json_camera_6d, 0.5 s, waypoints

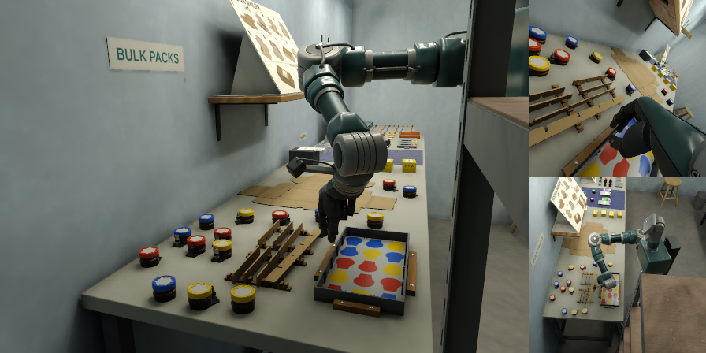R 133 115 795, 1 95 31, -7 -31 95, 10, tips 15 34 124, 24 59 125, 6 59 125, -10 40 66, -22 39 60. Base. Camera 367, -3 -97 -23
{"arm": {"position": [0.133, 0.115, 0.795], "rotation": [-0.997, 0.032, -0.066, -0.073, -0.312, 0.947], "gripper": 0.010, "thumb": [0.015, 0.034, 0.124], "index": [0.024, 0.059, 0.125], "middle": [0.006, 0.059, 0.125], "ring": [-0.010, 0.040, 0.066], "little": [-0.022, 0.039, 0.060]}, "base": [0.000, 0.000, 0.000]}

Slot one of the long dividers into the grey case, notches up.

{"arm": {"position": [0.097, 0.113, 0.812], "rotation": [-0.738, -0.143, 0.660, 0.670, -0.277, 0.689], "gripper": 0.010, "thumb": [0.014, 0.034, 0.124], "index": [0.024, 0.059, 0.125], "middle": [0.006, 0.059, 0.125], "ring": [-0.010, 0.040, 0.066], "little": [-0.021, 0.039, 0.060]}, "base": [0.000, 0.000, 0.000]}
